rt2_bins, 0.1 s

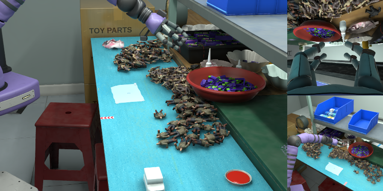R 595 499 151, 78 31 -55, -37 93 1, 51, tips 18 -34 146, 18 33 147, -18 33 147, -18 -33 147. Camera 1330 -745 520, -54 75 -38, 81 59 1

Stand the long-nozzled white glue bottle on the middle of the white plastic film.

0 135 143 122 128 126 128 152 128 128 128 128 128 128 128 128 128 128 128 128
